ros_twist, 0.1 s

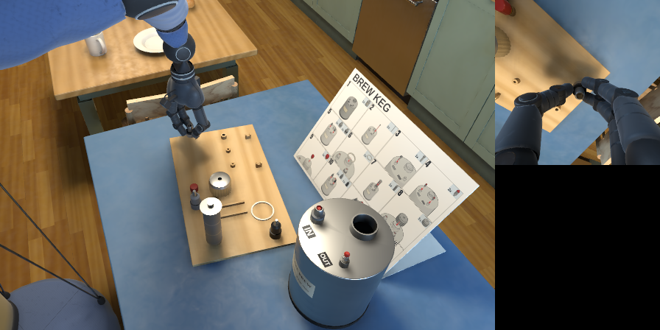R 660 212 72, 0 0 -100, -64 77 0, 14, tips 0 -19 176, 15 16 178, -15 19 178. Base. Camera 651 -658 845, 13 67 -73, 98 -19 0

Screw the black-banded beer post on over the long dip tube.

twist: {linear: {x: 0.063, y: -0.163, z: 0.162}, angular: {x: 0.03, y: -0.02, z: 0.55}}
gripper: {position: 0.000}
thumb: {thumb_x: 0.000, thumb_y: 0.000, thumb_z: 0.000}
index: {index_x: 0.000, index_y: 0.000, index_z: 0.000}
middle: {middle_x: 0.000, middle_y: 0.000, middle_z: 0.000}
cmd_vel: {linear: {x: 0.000, y: 0.000}, angular: {z: 0.00}}
